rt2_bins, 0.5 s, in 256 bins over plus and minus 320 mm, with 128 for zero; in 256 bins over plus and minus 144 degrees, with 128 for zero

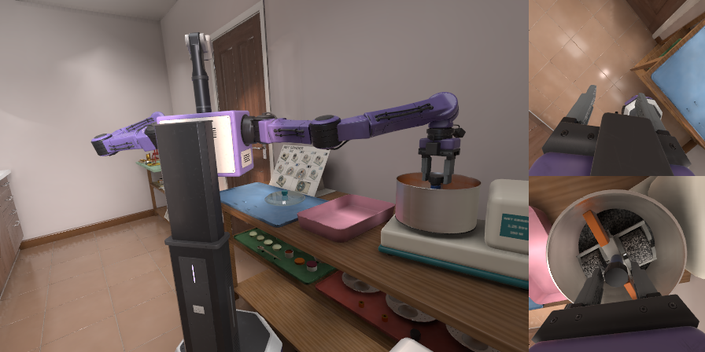R -20 -811 241, 0 0 -100, -64 -77 0, 50. L 427 460 294, 34 0 -94, 0 -100 0, 72. Base. Camera -932 -547 463, 93 30 -22, 29 -96 -7

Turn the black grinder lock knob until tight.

0 128 128 128 128 128 179 119 128 128 128 128 128 128 60 128 128 128
